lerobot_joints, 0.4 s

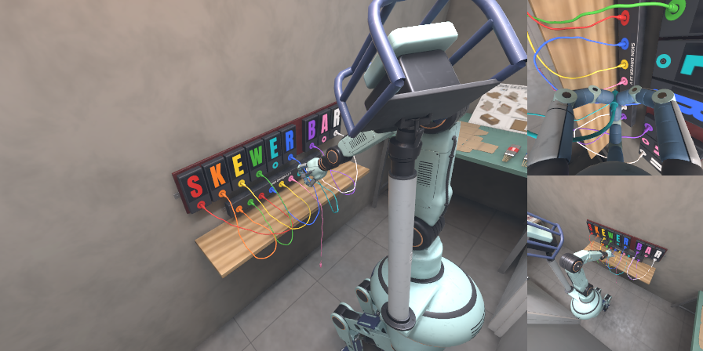R joints -1 -10 136 10 0 24, 440 12 1007, 69 2 -72, 62 -54 58, 6, tips 0 -11 133, 8 5 132, -11 7 133. Torso joints 196. Base. Camera -203 681 1661, 68 -47 -56, -62 -78 -10
{"j1.pos": -1.5, "j2.pos": -10.2, "j3.pos": 136.4, "j4.pos": 9.6, "j5.pos": -0.4, "j6.pos": 23.8, "grip.pos": 4, "thumb_x.pos": 0.0, "thumb_y.pos": -10.9, "thumb_z.pos": 132.9, "index_x.pos": 8.3, "index_y.pos": 5.2, "index_z.pos": 132.0, "middle_x.pos": -10.5, "middle_y.pos": 6.8, "middle_z.pos": 132.8, "t1.pos": 195.9, "forward.pos": 0.0, "left.pos": 0.0, "turn_left.pos": 0.0}

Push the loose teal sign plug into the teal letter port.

{"j1.pos": -4.0, "j2.pos": -3.5, "j3.pos": 140.4, "j4.pos": 9.5, "j5.pos": -26.0, "j6.pos": 34.7, "grip.pos": 10, "thumb_x.pos": 0.0, "thumb_y.pos": 10.1, "thumb_z.pos": 113.9, "index_x.pos": -15.7, "index_y.pos": -8.8, "index_z.pos": 105.0, "middle_x.pos": 15.4, "middle_y.pos": -10.3, "middle_z.pos": 103.7, "t1.pos": 195.9, "forward.pos": 0.1, "left.pos": 0.0, "turn_left.pos": 0.0}
